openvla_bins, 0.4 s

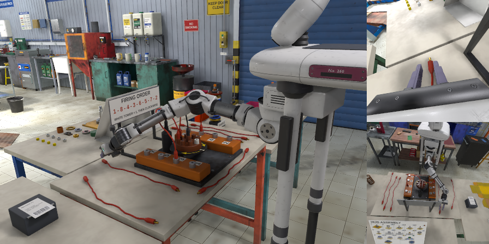R -387 162 1491, -55 43 72, 71 -22 67, 28. Base. Camera 662, -4 -95 -31

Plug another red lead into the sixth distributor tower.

127 129 130 129 126 126 66 128 128 128
